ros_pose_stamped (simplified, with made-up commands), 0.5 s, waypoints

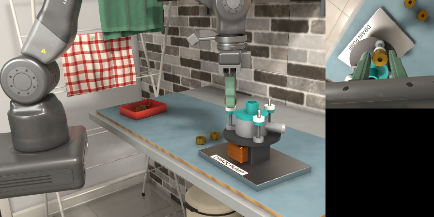R 535 -151 166, 0 0 -100, 38 93 0, 33. Camera 257 -953 408, 13 95 -29, 99 -16 -6
pose: {position: {x: 0.5348, y: -0.1506, z: 0.1657}, orientation: {x: -0.192, y: -0.981, z: 0.000, w: 0.002}}
gripper: {position: 0.0329}

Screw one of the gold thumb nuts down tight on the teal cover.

pose: {position: {x: 0.5345, y: -0.1504, z: 0.1655}, orientation: {x: -0.244, y: -0.970, z: 0.000, w: 0.002}}
gripper: {position: 0.0000}
